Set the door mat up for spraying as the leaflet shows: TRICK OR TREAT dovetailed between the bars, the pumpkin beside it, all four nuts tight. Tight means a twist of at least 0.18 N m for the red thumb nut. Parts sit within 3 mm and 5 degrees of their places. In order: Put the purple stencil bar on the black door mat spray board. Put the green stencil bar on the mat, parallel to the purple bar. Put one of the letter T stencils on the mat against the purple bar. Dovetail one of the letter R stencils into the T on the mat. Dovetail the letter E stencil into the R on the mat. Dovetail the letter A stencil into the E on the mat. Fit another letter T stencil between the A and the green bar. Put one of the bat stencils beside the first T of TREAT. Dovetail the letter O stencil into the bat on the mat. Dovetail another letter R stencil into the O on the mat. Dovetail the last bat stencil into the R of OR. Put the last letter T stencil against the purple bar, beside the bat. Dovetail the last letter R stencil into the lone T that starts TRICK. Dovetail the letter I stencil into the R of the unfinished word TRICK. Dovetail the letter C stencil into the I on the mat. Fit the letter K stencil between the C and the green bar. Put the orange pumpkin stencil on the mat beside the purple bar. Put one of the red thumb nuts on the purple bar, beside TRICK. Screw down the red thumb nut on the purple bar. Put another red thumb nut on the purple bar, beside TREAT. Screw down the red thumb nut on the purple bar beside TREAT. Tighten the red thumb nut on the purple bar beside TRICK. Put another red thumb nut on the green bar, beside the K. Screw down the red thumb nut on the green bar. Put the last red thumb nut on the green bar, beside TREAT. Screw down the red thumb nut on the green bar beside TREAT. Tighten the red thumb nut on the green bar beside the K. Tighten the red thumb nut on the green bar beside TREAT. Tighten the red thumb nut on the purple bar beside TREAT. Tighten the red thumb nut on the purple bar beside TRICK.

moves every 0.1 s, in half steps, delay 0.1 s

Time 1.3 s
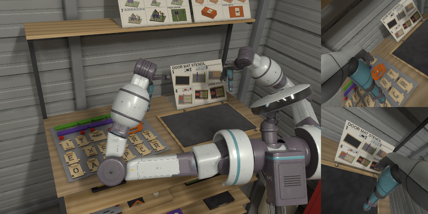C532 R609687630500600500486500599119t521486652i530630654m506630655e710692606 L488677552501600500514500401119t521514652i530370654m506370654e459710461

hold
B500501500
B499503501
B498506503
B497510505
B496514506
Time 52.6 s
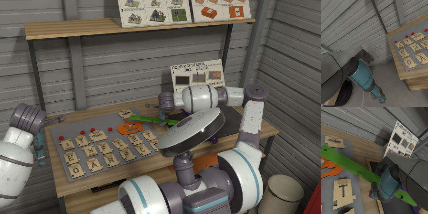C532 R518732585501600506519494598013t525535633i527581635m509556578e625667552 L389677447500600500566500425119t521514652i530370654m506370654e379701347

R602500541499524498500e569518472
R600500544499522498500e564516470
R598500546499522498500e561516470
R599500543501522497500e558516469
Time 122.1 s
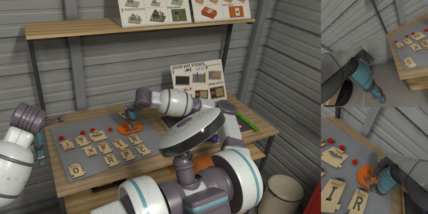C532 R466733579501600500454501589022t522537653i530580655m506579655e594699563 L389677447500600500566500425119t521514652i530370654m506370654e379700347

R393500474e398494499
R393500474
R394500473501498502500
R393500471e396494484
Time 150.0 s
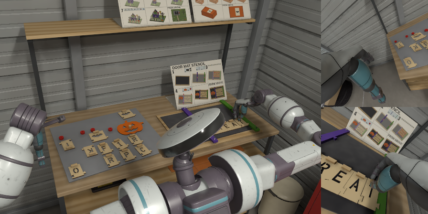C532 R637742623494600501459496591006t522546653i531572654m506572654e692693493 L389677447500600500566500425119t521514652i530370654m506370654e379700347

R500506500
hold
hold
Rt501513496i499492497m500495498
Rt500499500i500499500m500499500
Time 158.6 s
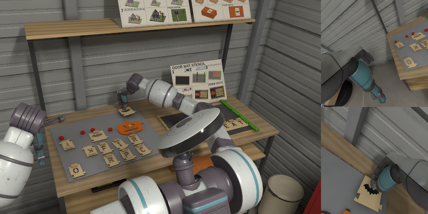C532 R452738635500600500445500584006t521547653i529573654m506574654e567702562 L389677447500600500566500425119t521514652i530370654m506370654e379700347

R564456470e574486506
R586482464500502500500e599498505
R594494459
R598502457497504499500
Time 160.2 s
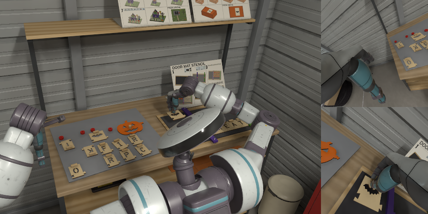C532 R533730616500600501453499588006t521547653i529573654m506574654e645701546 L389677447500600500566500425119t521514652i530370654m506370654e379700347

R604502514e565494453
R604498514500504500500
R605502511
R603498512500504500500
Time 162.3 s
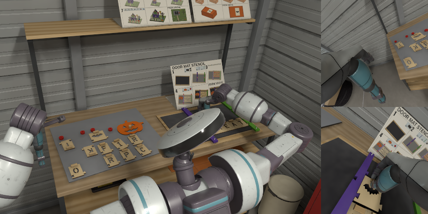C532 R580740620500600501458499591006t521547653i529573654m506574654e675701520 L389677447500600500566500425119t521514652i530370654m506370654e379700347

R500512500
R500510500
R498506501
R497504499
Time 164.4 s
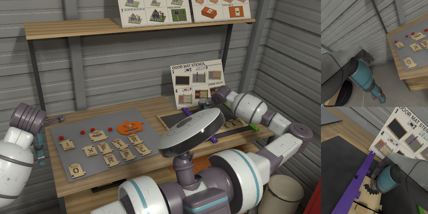C532 R580743620500600501458499591011t521545653i529576654m506576655e675701520 L389677447500600500566500425119t521514652i530370654m506370654e379700347

Rt500495500i500504500m500504499
Ri500501500m500501500
Rt501496500i500498500
R500498500i500497500m500498500
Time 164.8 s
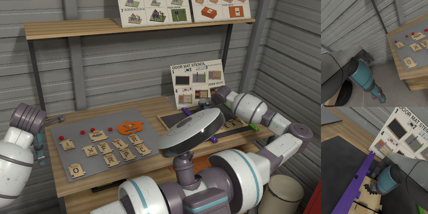C532 R580743620500600501458499591018t520540653i529579654m506579654e675701520 L389677447500600500566500425119t521514652i530370654m506370654e379700347

Ri500497500
R500496500t500499500i500499500
R500494500t500498500i500501500m500501500
R500484500i501503500m500502500
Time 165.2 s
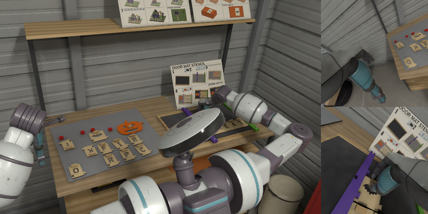C532 R580742620500600501458499591019t521538653i529577654m506578654e675701520 L389677447500600500566500425119t521514652i530370654m506370654e379700347

R497472499t500498500
R481460488
R457456472
R434468458
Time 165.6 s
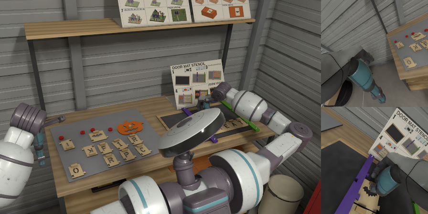C532 R577736619500600501458499591023t521536653i530579654m506580654e675701521 L389677447500600500566500425119t521514652i530370654m506370654e379700347

R417486445499498498500
R410498440
R407500440e465502535
R408500441e458502539
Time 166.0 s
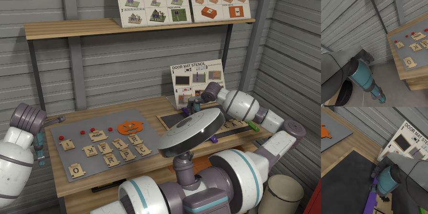C532 R559733607501600501457500590023t521536653i530579654m506580654e669702526 L389677447500600500566500425119t521514652i530370654m506370654e379700347

R407500440500498500500e453506543
R406502438e450510545
R407498440e442508547
R407500440e436506549
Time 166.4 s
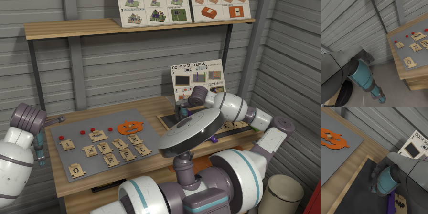C532 R539733594501600501457499590023t521536653i530579654m506580654e660703535 L389677447500600500566500425119t521514652i530370654m506370654e379700347

R409500439
R409500439498498501500
R408498441
R408500441500498500500e413502546
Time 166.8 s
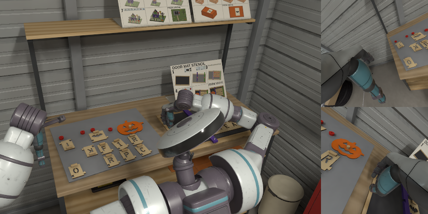C532 R519733581500600500456500590023t521536653i530579654m506580654e645705546 L389677447500600500566500425119t521514652i530370654m506370654e379700347

R407500440e405498544
R407500440e403500541
R407500440e398500537
R407500440500498500500e393500532
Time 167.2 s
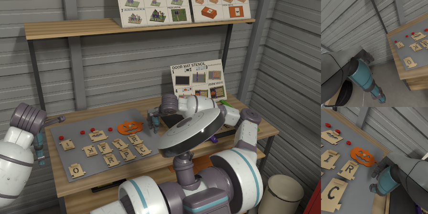C532 R499733568500600501456500590023t521536653i530579654m506580654e625705555 L389677447500600500566500425119t521514652i530370654m506370654e379700347

R409500439e390500527
R409500439e391500522
R407498440498498501500e390496516
R407500440e390496511
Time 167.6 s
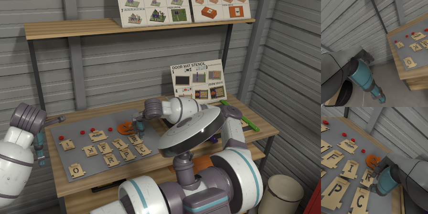C532 R476733553500600500454500589023t521536653i530579654m506580654e595705562 L389677447500600500566500425119t521514652i530370654m506370654e379700347

R410500440e385496504
R409498439e387496499
R407500440e388494493
R407502440500498500500e392466489
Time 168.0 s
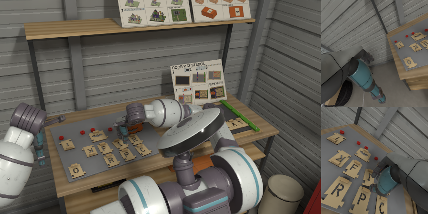C532 R458732541501600500454501589023t521536653i530579654m506580654e576704563 L389677447500600500566500425119t521514652i530370654m506370654e379700347

R409500439e403454487
R409496439501498502500e398468478
R409500439e396476472
R407500440e407454470
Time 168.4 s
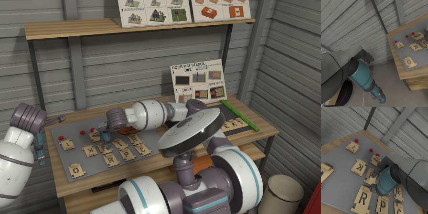C532 R438733528501600500453501588023t521536653i530579654m506580654e553697559 L389677447500600500566500425119t521514652i530370654m506370654e379700347

R410500440e408456465
R409498439501498502500e404480458
R409500439e406494454
R412504444499498503500e415488453
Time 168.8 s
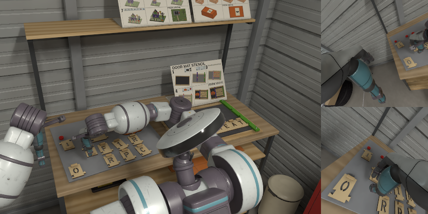C532 R415733514501600500453501588023t521536653i530579654m506580654e526690548 L389677447500600500566500425119t521514652i530370654m506370654e379700347

R421512447e429452452
R445522463e454438463
R473526483e479462480
R493524497
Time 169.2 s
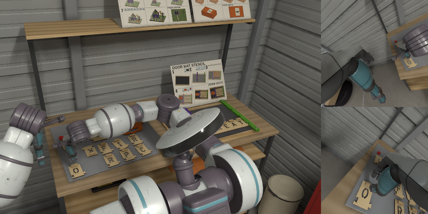C532 R403736506501600500452500588023t521536653i530579654m506580654e516681541 L389677447500600500566500425119t521514652i530370654m506370654e379700347

hold
hold
hold
R501508497
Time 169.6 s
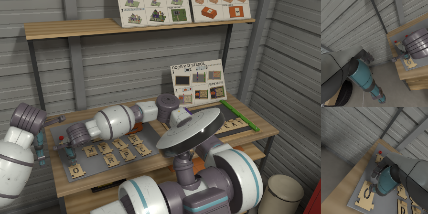C532 R403738506500600500452500588023t521536653i530579654m506580654e515681541 L389677447500600500566500425119t521514652i530370654m506370654e379700347

R502518499
R501528502501500497500
R501530502
R500526500500500500500
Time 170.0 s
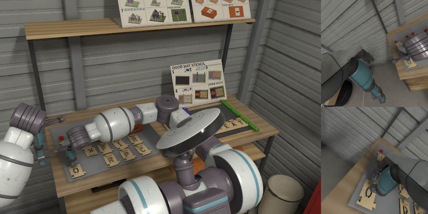C532 R403743506501600500452501588023t521536653i530579654m506580654e515683541 L389677447500600500566500425119t521514652i530370654m506370654e379700347

R499518498
R500510500
hold
R500504500t500501500m500498500
R500504500t500504500i500496500m500495500
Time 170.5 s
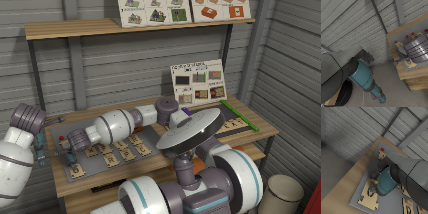C532 R403746505501600500452500588023t521536653i530579654m506580654e515686541 L389677447500600500566500425119t521514652i530370654m506370654e379700347

hold
Rm500495500
Rt500504500i500496500m500495500
Rt500504500m500500499
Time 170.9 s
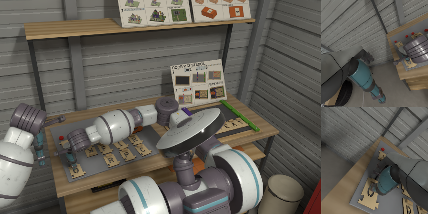C532 R403745505501600500452501588016t521539653i530576654m506575655e515686541 L389677447500600500566500425119t521514652i530370654m506370654e379700347

Rt500504500i500496500m500501499
Rt500505500i500501500
Rt500505500
Rt500506500
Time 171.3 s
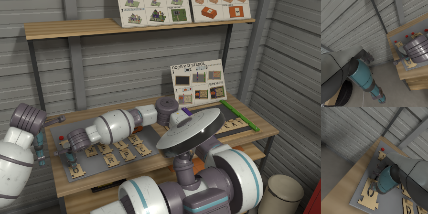C532 R403745505501600500452501588013t521541653i530574655m506576654e515686541 L389677447500600500566500425119t521514652i530370654m506370654e379700347

Rt500506500
Rt500507500
Rt500507499
Rt501510496i499494498m500497499
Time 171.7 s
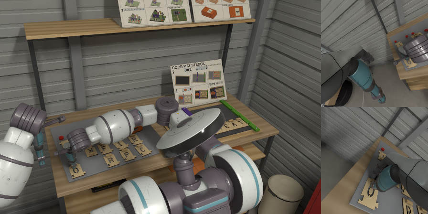C532 R403745505501600499452501588010t521545654i530576655m506576654e515686541 L389677447500600500566500425119t521514652i530370654m506370654e379700347

Rt502519493i499487496m500494498
Rt503525489i499482493m501491496
R501502502i500483494m501492497
R501490502t503525490
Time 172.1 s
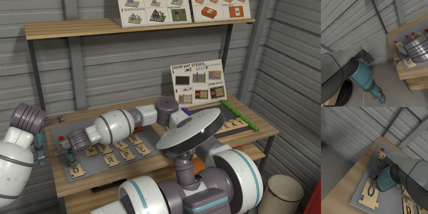C532 R403745505501600500452501588006t521548653i529574654m506575654e515686541 L389677447500600500566500425119t521514652i530370654m506370654e379700347

R501472502m500492497e501476497
R508446505
R519430512
R543444528
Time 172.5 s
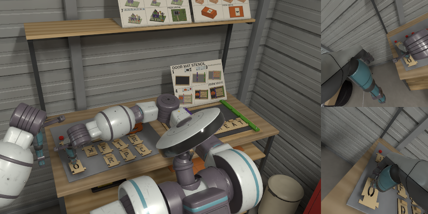C532 R404737506500600500452500588006t521548653i530574654m506575654e516682541 L389677447500600500566500425119t521514652i530370654m506370654e379700347

R566466542e564480536
R581484556500502500500e580486543
R588494559e591496545
R589500558e594506543
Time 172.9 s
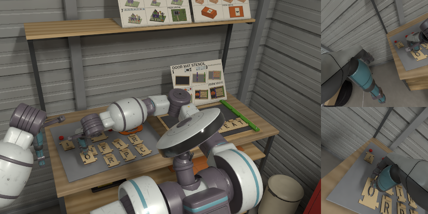C532 R419731516500600500453500588006t521548653i530574654m506575654e529677548 L389677447500600500566500425119t521514652i530370654m506370654e379700347

R591502557e596504538
R591502557e604502535
R590500560499502498500e602504529
R590500560e601506523
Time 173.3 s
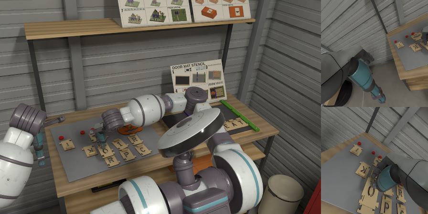C532 R438731528500600500453500588006t521548653i530574654m506575654e551678557 L389677447500600500566500425119t521514652i530370654m506370654e379700347

R589502558e603508519
R589500558e606502513
R589500558501502497500
R589498558
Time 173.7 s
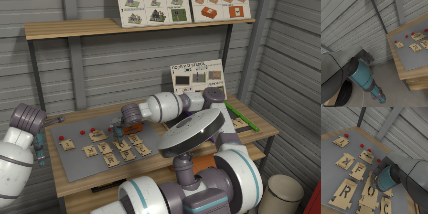C532 R458731541500600500454500589006t521548653i530574654m506575654e574679561 L389677447500600500566500425119t521514652i530370654m506370654e379700347

R589502558e609510499
R589500558e612504492
R589498558500502500500e612512488
R589500558e606514482
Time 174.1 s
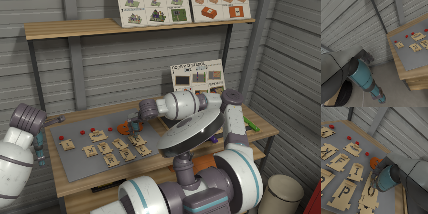C532 R480731555500600501455500589006t521548653i530574654m506575654e604682560 L389677447500600500566500425119t521514652i530370654m506370654e379700347

R589500558e608512476
R589500558499502498500e603510472
R589500558e602512468
R589500558e597514464
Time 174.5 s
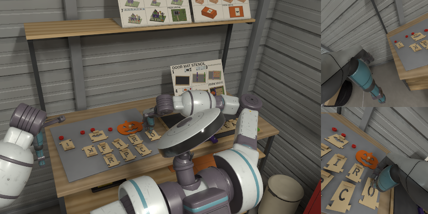C532 R497731566501600500455500589006t521548653i530574654m506575654e621684556 L389677447500600500566500425119t521514652i530370654m506370654e379700347

R590498560e593514460
R589500558500502500500e589514457
R589498558e582508454
R589502558e575510454
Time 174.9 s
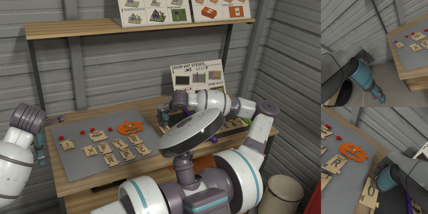C532 R517731578500600500456500590006t521548653i530574654m506575654e641687548 L389677447500600500566500425119t521514652i530370654m506370654e379700347

R589500558e570510453
R589500558502502499500
R589498558
R589502558
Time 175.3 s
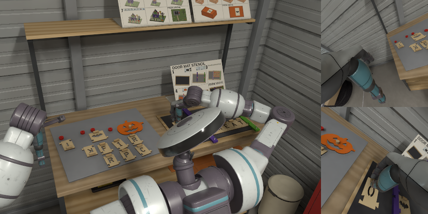C532 R537731591501600501457500590006t521548653i530574654m506575654e657689537 L389677447500600500566500425119t521514652i530370654m506370654e379700347

R589500558500502500500
R589500558
R591500557
R592500559e536502464
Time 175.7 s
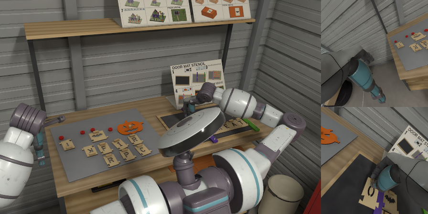C532 R556731603501600500457500590006t521548653i530574654m506575654e668692528 L389677447500600500566500425119t521514652i530370654m506370654e379700347

R589500558e531498467
R588500559500502500500
R589500558
R589502558t504524490m501491496
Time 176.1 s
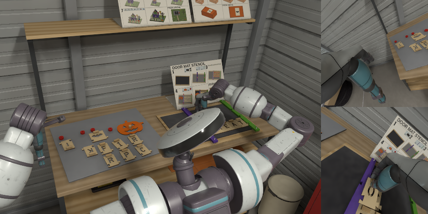C532 R576731616501600500458500591006t521548653i530574654m506575654e674693521 L389677447500600500566500425119t521514652i530370654m506370654e379700347

R586504556503502501500
R570522546
R554540535
R530546519
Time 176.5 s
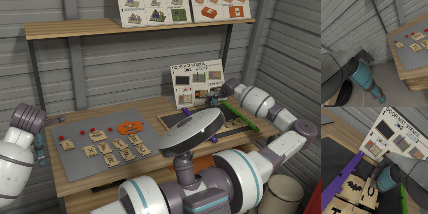C532 R593734627500600501458499591006t521548653i530574654m506575654e678694517 L389677447500600500566500425119t521514652i530370654m506370654e379700347

R511538507
R500522500
hold
hold
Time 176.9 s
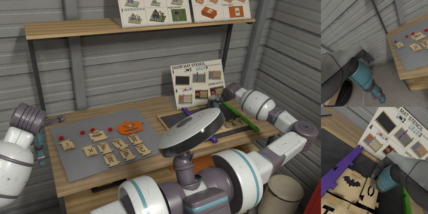C532 R596741629500600501459499591006t521548653i530574654m506575654e678696516 L389677447500600500566500425119t521514652i530370654m506370654e379700347

hold
hold
R503502498497502499500
R506504494496504498500
R504506495
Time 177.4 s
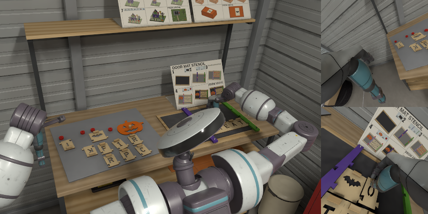C532 R596741628501600500460500591006t521548653i530574654m506575654e678696516 L389677447500600500566500425119t521514652i530370654m506370654e379700347

R501508497
R497510499
R498508501
R500506500500498500500
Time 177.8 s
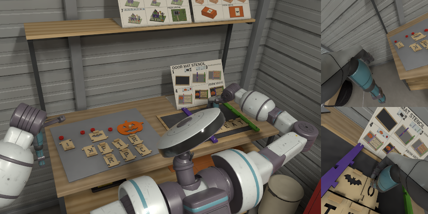C532 R596743628501600500460501592006t521548653i530574654m506575654e679696516 L389677447500600500566500425119t521514652i530370654m506370654e379700347

R500504500
hold
R500502500
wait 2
Rt502515495i499490497m500494498
Rt500502500i500498500m500499500
Rt500499500i500501500m500501500
R500502500
Rt500500499i500501499m500501499
Rt500499500i500501500m500501500
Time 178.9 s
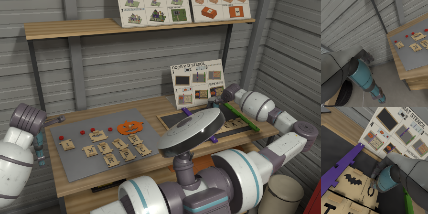C532 R596743628501600500460501591010t521546653i530576654m506576654e679696516 L389677447500600500566500425119t521514652i530370654m506370654e379700347

Rt500496500i500504500m500504500
Rt500495500i500504500m500504500
Ri500503500m500503500
Rt501496500i500499500m500499500
hold
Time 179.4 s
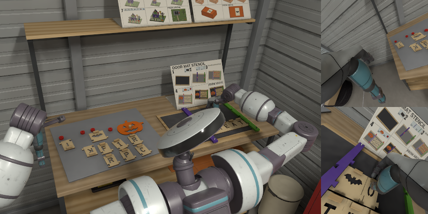C532 R596743628501600500460501591017t521543653i530580654m506581654e679696516 L389677447500600500566500425119t521514652i530370654m506370654e379700347

R500500500i500497500m500497500
R500498500m500497500
R500496500
R500488500t500496500i500502500m500501500
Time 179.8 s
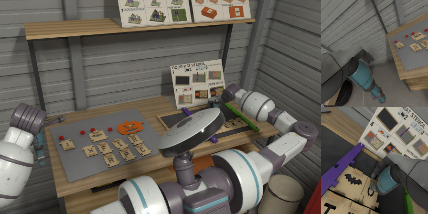C532 R596743628502600500460501591016t522541653i530577654m506578654e679696516 L389677447500600500566500425119t521514652i530370654m506370654e379700347

R497476499
R487464494m500503500
R465458484e493488511
R439462474e487486517
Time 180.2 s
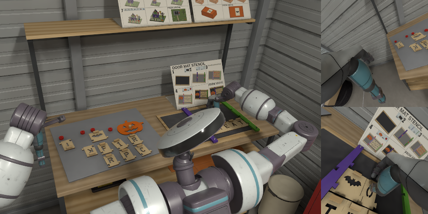C532 R595739627501600500460501591021t522537653i530579654m506579654e678695516 L389677447500600500566500425119t521514652i530370654m506370654e379700347

R416478462500498500500e481490523
R405494455e477494528
R400500456500498500500e472494531
R400500456
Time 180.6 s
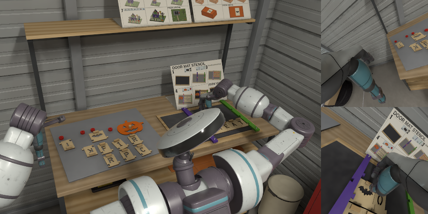C532 R576733618501600500459501591022t522537653i530579654m506580654e673693523 L389677447500600500566500425119t521514652i530370654m506370654e379700347

R399500454498498501500
R399502454
R400502456500496500500e456490543
R400500456
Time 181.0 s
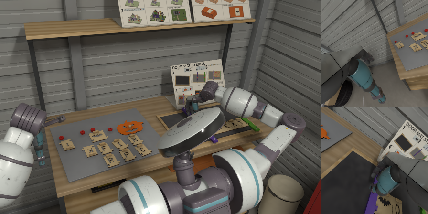C532 R557733610501600499458501591022t522537653i530579654m506580654e666693529 L389677447500600500566500425119t521514652i530370654m506370654e379700347

R400498456
R399498454
R402502454500498500500e438490545
R400500456500496500500e436488544
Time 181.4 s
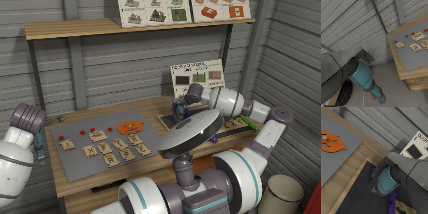C532 R535733600501600500457501590022t522537653i530579654m506580654e654691540 L389677447500600500566500425119t521514652i530370654m506370654e379700348

R400500456e427490545
R399504454498498501500e419494545
R398498457501498502500e417490541
R402500454e414492539
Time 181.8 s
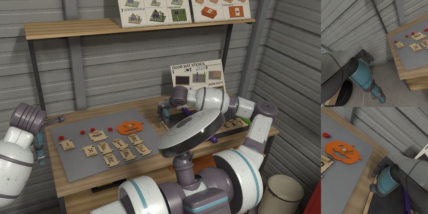C532 R513733591501600500455501589022t522537653i530579654m506580654e638688549 L389677447500600500566500425119t521514652i530370654m506370654e379700347

R401498453500498500500e411488535
R399500454500496500500e405488532
R400500456e407492529
R403504456e402498524
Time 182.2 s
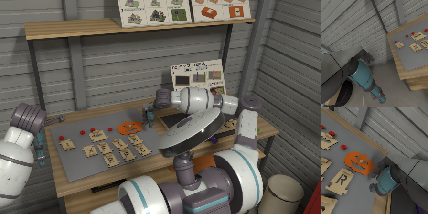C532 R491733581501600500453501588022t522537653i530579654m506580654e619686557 L389677447500600500566500425119t521514652i530370654m506370654e379700347

R408506458501498502500e408498519
R425514466e423498512
R458526481
R484526493
